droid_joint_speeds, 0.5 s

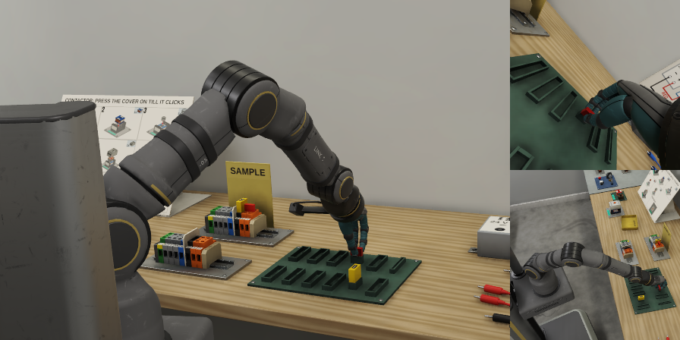R joints 48 50 24 87 -8 1 -17, 594 -254 36, 17 -4 -98, 95 -25 18, 6, tips 13 30 105, 20 48 106, 6 48 106. Torso joints 500. Base. Camera -842 -444 555, 94 25 -24, 24 -97 -7

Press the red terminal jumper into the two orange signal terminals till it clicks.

[-0.41, -0.46, -0.27, 0.37, 0.17, -0.02, 0.23, 1.00, 0.006, 0.042, -0.020, -0.004, -0.016, -0.007, -0.002, -0.022, -0.011, 0.000, 0.000, 0.000, 0.000]
